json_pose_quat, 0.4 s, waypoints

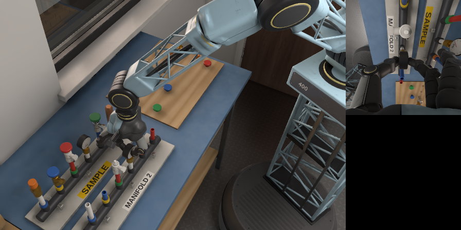R 717 -271 186, 2 -4 -100, 42 -91 5, 15, tips 0 -20 175, 30 95 176, 0 18 177, -30 94 176. Base. Camera 1024 362 1154, -40 -52 -75, -81 59 2
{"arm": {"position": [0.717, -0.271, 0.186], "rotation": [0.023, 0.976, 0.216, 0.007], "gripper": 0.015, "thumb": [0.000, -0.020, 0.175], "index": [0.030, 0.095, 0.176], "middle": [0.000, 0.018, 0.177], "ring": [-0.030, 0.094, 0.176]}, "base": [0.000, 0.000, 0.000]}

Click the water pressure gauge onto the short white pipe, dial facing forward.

{"arm": {"position": [0.717, -0.271, 0.172], "gripper": 0.000, "thumb": [0.000, 0.007, 0.162], "middle": [0.000, -0.024, 0.153]}}
